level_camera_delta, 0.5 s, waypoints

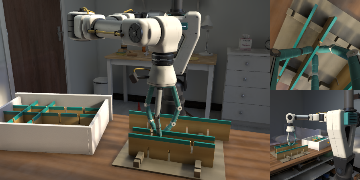R 74 339 687, 0 100 -1, 28 1 96, 10, tips 0 -12 199, 10 6 199, -10 6 199. Camera 409, 0 29 96, 100 0 0

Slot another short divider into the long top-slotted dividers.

R500500500500500500494t500501500i499500500m507496500
